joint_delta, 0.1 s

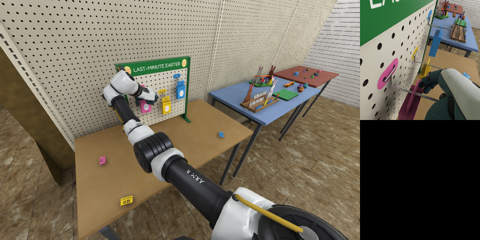R joints 73 -8 41 -43 -90 98, 726 -258 1073, 43 -1 -90, 0 -100 1, 72, tips 15 4 124, 24 90 126, 7 90 125, -10 40 66, -21 39 58. Torso joints 324. Base. Head -34 34. Camera 93 -52 1438, 65 -46 -60, -56 -83 3

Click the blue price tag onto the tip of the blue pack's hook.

R457495592491464465499t500500500i500500500m500501500r500500500l500500501
